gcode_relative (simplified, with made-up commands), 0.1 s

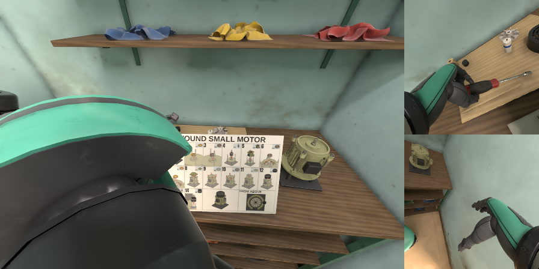R 259 -376 481, 0 0 -100, 99 14 0, 96, tips 15 -12 123, 21 106 124, 4 106 125, -13 107 122, -28 104 102. L 218 613 118, 11 -9 -99, -62 -78 1, 17, tips 15 -24 124, 15 -67 125, 6 -45 64, -10 -43 57, -22 -42 52. Base. Head 57 39. Camera 50 72 585, 42 65 -63, 84 -55 -1

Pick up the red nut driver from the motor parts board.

T2 G91 G1 X6.6 Y-5.1 Z10.8 A0.2 B0.3 C0.0 S1.8
